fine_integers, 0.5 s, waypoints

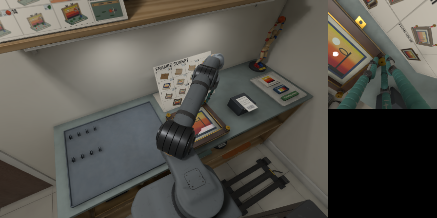R 533 -411 57, 0 0 -100, 100 4 0, 25. Base. Head -26 50. Camera 10 135 823, 58 -28 -77, -43 -90 0
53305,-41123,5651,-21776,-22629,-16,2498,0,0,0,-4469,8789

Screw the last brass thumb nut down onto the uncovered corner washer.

53307,-41115,5691,-30336,-8084,-37,2221,1,36,0,-4455,8790
